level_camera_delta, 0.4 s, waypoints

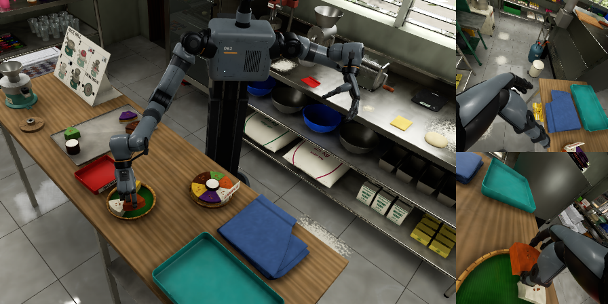R -276 1103 922, 0 100 -1, 23 -1 -97, 34, tips 16 11 123, 26 79 125, 6 45 64, -14 42 57. L 480 757 1139, -66 64 -40, -74 -42 53, 96, tips 17 13 122, 29 -106 123, 6 -107 125, -18 -107 121. Base. Camera 1188, 6 67 74, 100 -9 0

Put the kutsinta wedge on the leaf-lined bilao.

R499509500500500500485t503515499i499485498m500500500r500500500 L500500501 B500500500
